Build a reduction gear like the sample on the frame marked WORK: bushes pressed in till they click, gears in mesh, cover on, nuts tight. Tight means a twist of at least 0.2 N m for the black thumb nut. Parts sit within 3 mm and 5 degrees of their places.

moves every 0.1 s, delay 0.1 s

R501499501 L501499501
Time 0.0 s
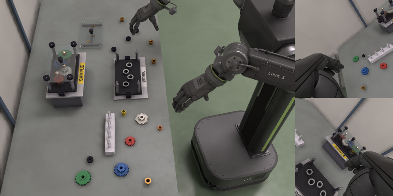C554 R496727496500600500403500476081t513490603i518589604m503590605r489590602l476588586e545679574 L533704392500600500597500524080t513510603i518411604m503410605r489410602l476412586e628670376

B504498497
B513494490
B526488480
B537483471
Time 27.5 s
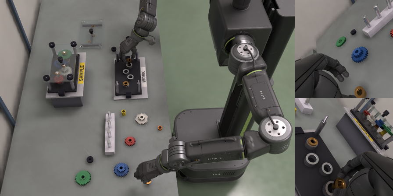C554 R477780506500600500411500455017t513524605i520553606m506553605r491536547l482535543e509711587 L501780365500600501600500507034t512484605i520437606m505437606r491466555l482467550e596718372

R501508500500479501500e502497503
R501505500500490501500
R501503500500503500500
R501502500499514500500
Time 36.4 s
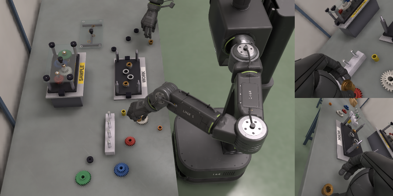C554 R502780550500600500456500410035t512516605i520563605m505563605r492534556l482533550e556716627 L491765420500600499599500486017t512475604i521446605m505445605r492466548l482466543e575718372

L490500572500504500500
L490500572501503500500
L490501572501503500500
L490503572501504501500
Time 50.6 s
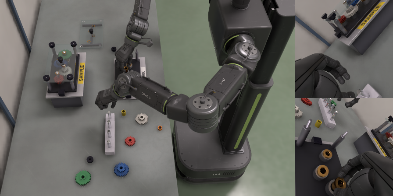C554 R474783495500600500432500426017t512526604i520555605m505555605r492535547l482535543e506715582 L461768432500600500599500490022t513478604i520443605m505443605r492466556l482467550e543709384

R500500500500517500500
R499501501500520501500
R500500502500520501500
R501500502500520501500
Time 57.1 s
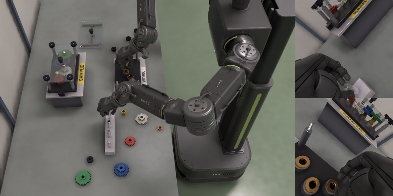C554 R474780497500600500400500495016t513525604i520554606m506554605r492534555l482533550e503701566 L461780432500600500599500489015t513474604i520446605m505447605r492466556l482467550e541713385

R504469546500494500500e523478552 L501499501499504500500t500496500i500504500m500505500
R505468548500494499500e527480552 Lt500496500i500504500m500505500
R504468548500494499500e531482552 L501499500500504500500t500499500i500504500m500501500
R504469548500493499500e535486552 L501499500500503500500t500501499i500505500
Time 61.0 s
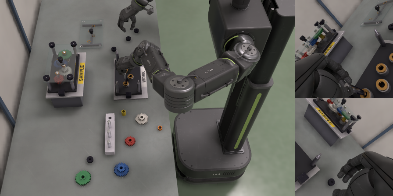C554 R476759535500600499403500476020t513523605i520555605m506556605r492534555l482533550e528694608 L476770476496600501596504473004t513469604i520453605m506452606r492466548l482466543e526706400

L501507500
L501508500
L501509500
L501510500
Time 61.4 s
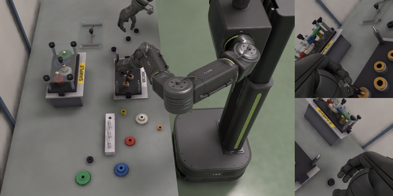C554 R476759535500600499403500476020t513523605i520555605m506556605r492534555l482533550e528694608 L476772476496600501596504473004t513469604i520453605m506452606r492466548l482466543e525708400

L501511500
Le498502502
hold
L502502499
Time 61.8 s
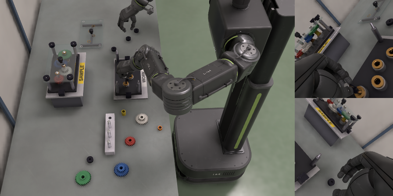C554 R476759535500600499403500476020t513523605i520555605m506556605r492534555l482533550e528694608 L476775476495600501596505473003t513469604i520453605m506452605r492466548l482466543e524710401

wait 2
L501501499t499492497i499502499m499507497r500499499l500499500
L501500499t500497499i500501500m500502499r500499500
L501499499t500501500i500499500m500499500r500501500l500501500
L501497499t500501500i500499500r500501500l500501500
L501494500t500502500i500498500m500498500
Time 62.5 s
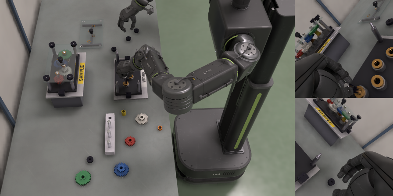C554 R476759535500600499403500476020t513523605i520555605m506556605r492534555l482533550e528694608 L476775476496600501596505473006t513470604i520452605m506451606r492466548l482466543e525709401

L501488499t500502500i500498500m500497500
L502481493t500506500i500494500m500494500r500500501l500500501
L503477483t500511500i500489500m500490500l501501502
L504478465500500499500t500515500i500485500m500486500r500500504l501501504
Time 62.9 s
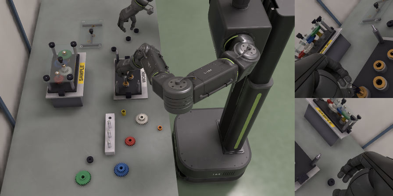C554 R476759535500600499403500476020t513523605i520555605m506556605r492534555l482533550e528694608 L476772476496600501596505473011t513472604i520449605m506448606r492466548l481466543e525708400

L505483447t500518500i500482500m500483500e538491464
L506489435t500514500i500486500m500486500
L508495430500500499500r500500502l500500501
L508499428l500500501
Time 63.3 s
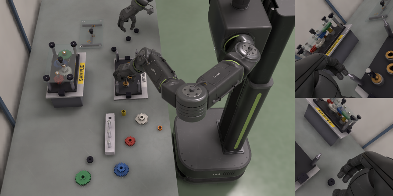C554 R476759535500600499403500475020t513523605i520555605m506556605r492534555l482533550e528694608 L477766461496600501596504473048t513491605i520430605m506430606r492466551l482467547e537705389

L508501428499500498500r500500502l500500501
L507503429l500500501
L507506429r500500502l500500501
L507511430499500499500l500500502
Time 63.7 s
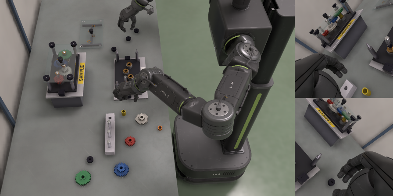C554 R476759534500600499403500475020t513523605i520555605m506556605r492534555l482533550e528694608 L480766434498600501596502473055t513494604i520427605m506426606r492466554l482467548e560710376

L507516432499500499500r500500502
L506526442
L505534454499500499500
L504535472e504505500
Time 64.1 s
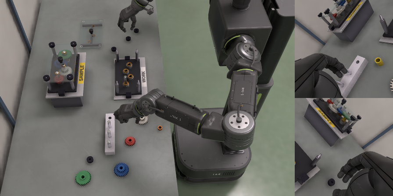C554 R476759534500600500403500475020t513523605i520555605m506556605r492534555l482533550e528694608 L482773413499600501596501472055t513494605i520427605m506426606r492466556l482467550e571715372

L502529486
L502518495
hold
hold
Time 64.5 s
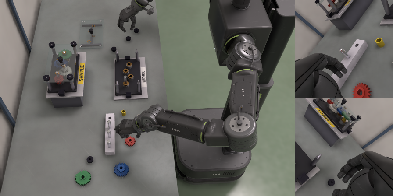C554 R476759534500600500403500475020t513523605i520555605m506556605r492534555l482533550e528694608 L483781408499600500596501472055t513494605i520427605m506426606r492466556l482467550e571716372

L501500501
hold
hold
L500509501500500499500
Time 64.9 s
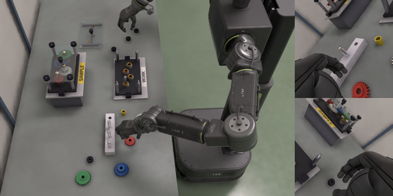C554 R476759534500600500403500475020t513523605i520555605m506556605r492534555l482533550e528694608 L483782408499600500596501472055t513494605i520427605m506426606r492466556l482467550e571716372

L501519502
L501526501
L501526501500499500500
L501521501
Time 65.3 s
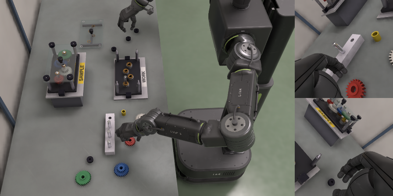C554 R476759534500600500403500476020t513523605i520555605m506556605r492534555l482533550e528694608 L483788408501600500596500472055t513494605i520427605m506426606r492466556l482467550e569716373

L501516501
L501510501
hold
hold
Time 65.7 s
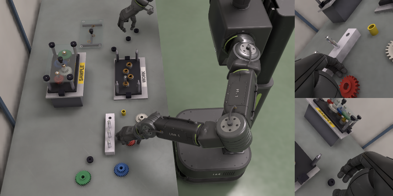C554 R476759534500600500403500476020t513523605i520555605m506556605r492534555l482533550e528694608 L482794408500600500596500473055t513494605i520427605m506427605r492466556l482467550e566718373

hold
L501500500500501500500t500495500i499505500m500505500
L502501499500502500500
L502501499500503499500i500505500
L502501500500504499500t500496500i500505500m500505500
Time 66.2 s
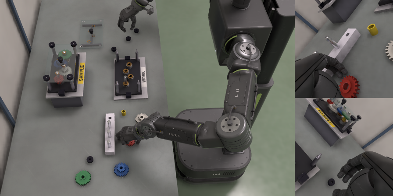C554 R476759534500600500403500476020t513523605i520555605m506556605r492534555l482533550e528694608 L482794408500600500596500472049t513491605i520431605m505429605r492466556l482467550e566718373

L502501500500504499500t499496500i500505500m500505500
L501501500500504500500t499496500i500505500m500505500
L501501500500503500500t500496500i500505500m500505500
L501501500500503500500t500501500i500499500m500505500
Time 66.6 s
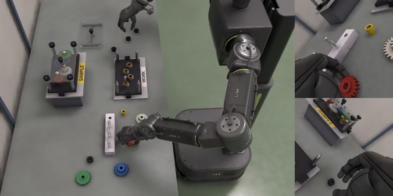C554 R476759534500600500403500476020t513523605i520555605m506556605r492534555l482533550e528694608 L483794408500600500595500468041t513488605i520435605m505434605r492466556l482467550e566718373

L501501500500503500500i500499500m500505500
L502501500499504500500t500497500i500502500m500501500
L502501500499504499500t500491499i500505499m500502499r500500499l501500499
L502500500500504499500t500485498i499508499m500504499r500500497l501500498
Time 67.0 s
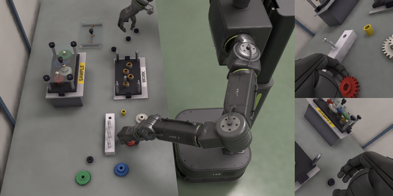C554 R476759534500600500403500476020t513523605i520555605m506556605r492534555l482533550e528694608 L482794408500600500594500465040t513489605i520436605m505436605r492466556l482467550e566718373

L501496500500506499500t500485498m500505499
L501490501500509500500i499508499m500507499l501500498
L500478505500511500500t501489498m500506499r500500498l501500498
L500467513500512501500t501491499i500507499m500505499r500500498
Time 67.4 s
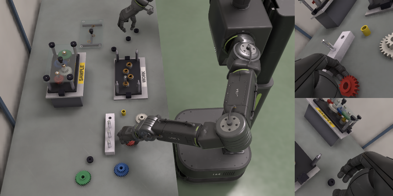C554 R476759534500600500403500475020t513523605i520555605m506556605r492534555l482533550e528694608 L483792408501600500590499457036t512486605i520437605m505436605r492466553l483467548e567717373

L499461528500512500500i499506499r500500498l500500498
L497460542500512500500r500500498l500500498
L496465554500512500500t501489498i499506499r500500498
L495470560500512500500t501490498r500500498l500500498e471487510
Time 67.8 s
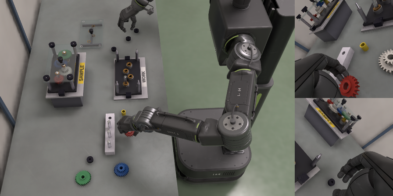C554 R476759534500600500403500476020t513523605i520555605m506556605r492534555l482533550e528694608 L482782415500600500585500447037t512486605i520438605m505437605r492466551l483467546e566715373

L495476564501512500500r500500498l500499499e464485514
L495479565501512500500l500499499
L495481566501511500500r499499499
L495483567500511500500t502489499l500499499
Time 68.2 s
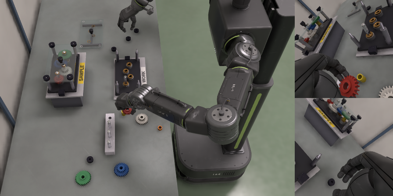C554 R476759534500600500403500476020t513523605i520555605m506556605r492534555l482533550e528694608 L479772438500600500576500434037t512486604i520438605m505437605r492466548l482467544e552710379

L495484567500512500500t502490499e456485529
L495485567500512500500r500499499
L496487565501512501500t501488499i499507499m500505499l500499499
L496490561501511501500t501487498r500499499
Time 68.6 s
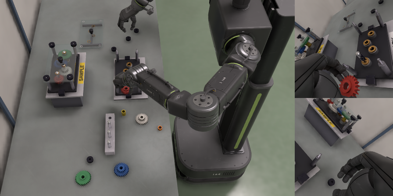C554 R476759534500600500403500476020t513523605i520555605m506556605r492534555l482533550e528694608 L477768457501600499567499426037t513486604i520438605m505437605r491465548l482466543e541706386

L497496548501510501500t501486498i499508499m500506499r500499499
L498501534501508500500
L500503518501506500500m500506498
L501502508t501488498i499507498m500505498
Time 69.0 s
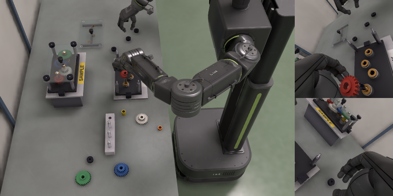C554 R476759535500600500403500476020t513523605i520555605m506556605r492534555l482533550e528695608 L475766474500600500558500419036t513486605i520438606m505437605r492464547l482465542e530705396

Lt501490499i499506499m500504499
Lm500503499
hold
hold
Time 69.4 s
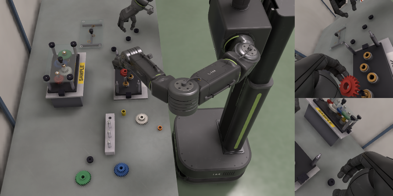C554 R476759535500600500403500476020t513523605i520555605m506556605r492534555l482533550e528695608 L475767476500600500556500417037t513487605i520438605m505437605r492464547l482465542e529705397

L500508500e497500503
L500514500500500501500
L500516501
L501513500
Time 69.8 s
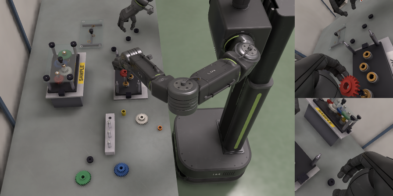C554 R476759535500600499403500476020t513523605i520555605m506556605r492534555l482533550e528694608 L475769476500600500556500417037t513486605i520437605m505437605r492464547l482465542e528705397

L501510500
L501510500
L501515500
L501521500
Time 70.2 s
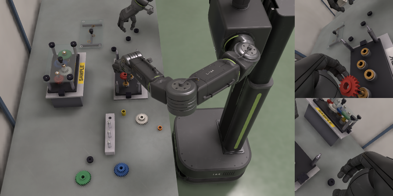C554 R476759535500600500403500476020t513523605i520555605m506556605r492534555l482533550e528694608 L475773476500600500556501417037t513486605i520437605m505437605r492464547l482465542e527707398

L502527500
L501527500
L501521500
L501513500
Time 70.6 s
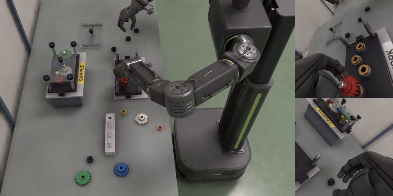C554 R476759535500600499403500476020t513523605i520555605m506556605r492534555l482533550e528694608 L475781476500600500556500417037t513486605i520437605m505437605r492464547l482465542e526711399

hold
hold
hold
hold
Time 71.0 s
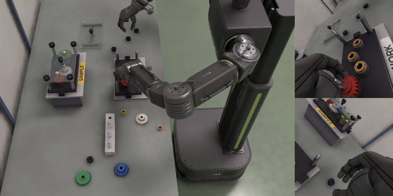C554 R476759535500600499403500476020t513523605i520555605m506556605r492534555l482533550e528694608 L475784477500600500556501417037t513487605i520438605m505437605r492464547l482465542e526713399

Lt500495500i499503500m500502500
L501498500t501500500i500501500m500501500
L501497500t500501500i500499500m500499500
L501496500t500501500i500498500m500498500
L501492500t500502500i500497500m500497500
L501487499500499500500t500503500i500497500m500497500
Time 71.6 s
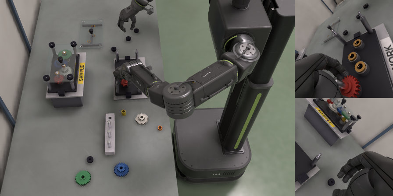C554 R476759535500600499403500476020t513523605i520555605m506556605r492534555l482533550e528694608 L475783477500600500556501417040t513489605i520436606m505435605r492464547l482465542e526713399

L501478499500493500500t500505500i500494500m500495500r500500502l500501503e503486498
L500469497500487500500t499503500r500501503e505480497
L498460489500483500500m500497500r500502506l501502505e510475493
L496456478500481500500l500501502e516477487
